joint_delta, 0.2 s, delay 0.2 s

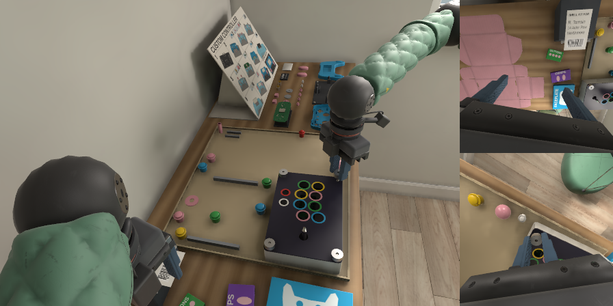R joints 89 45 -88 123 -91 91 -159, 632 -116 887, 0 0 -100, -83 55 0, 22. L joints 106 62 -94 105 100 -98 43, 742 394 1043, 0 0 -100, 0 -100 0, 110. Torso joints 550. Base. Camera 514 461 1447, 46 -61 -65, -84 -52 -11

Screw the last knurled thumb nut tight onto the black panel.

R497500498502496498502478 B500500500
